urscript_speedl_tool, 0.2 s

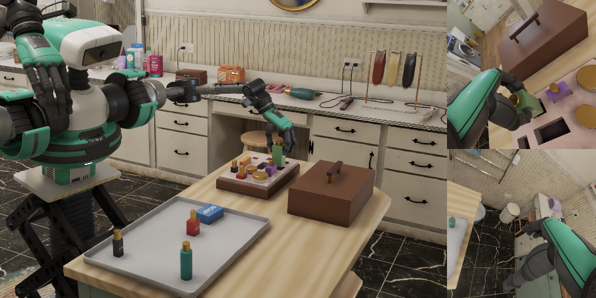R -332 262 1033, 0 100 0, 63 0 -77, 96, tips 15 -12 123, 21 106 124, 4 106 125, -13 107 122, -28 104 102. L 193 580 1694, 1 100 0, -88 1 47, 31, tips 15 -24 124, 23 -70 125, 6 -70 125, -10 -43 56, -22 -42 51. Base. Camera 691, 0 32 95, 100 -1 0

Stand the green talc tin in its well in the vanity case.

speedl(in_tool([0.000, 0.000, 0.000, 0.00, 0.00, 0.00]), a=5) # right
rq_move(0) # right
set_thumb([0.000, 0.000, 0.000]) # right
set_index([0.000, 0.000, 0.000]) # right
set_middle([0.000, 0.000, 0.000]) # right
set_ring([0.000, 0.000, 0.000]) # right
set_little([0.000, 0.000, 0.000]) # right
speedl(in_tool([0.003, -0.002, 0.015, 0.01, 0.08, 0.05]), a=5) # left
rq_move(213) # left
set_thumb([0.000, 0.000, 0.000]) # left
set_index([0.000, 0.000, 0.000]) # left
set_middle([0.000, 0.000, 0.000]) # left
set_ring([0.000, 0.000, 0.000]) # left
set_little([0.000, 0.000, 0.000]) # left
set_base([0.000, 0.000, 0.00])
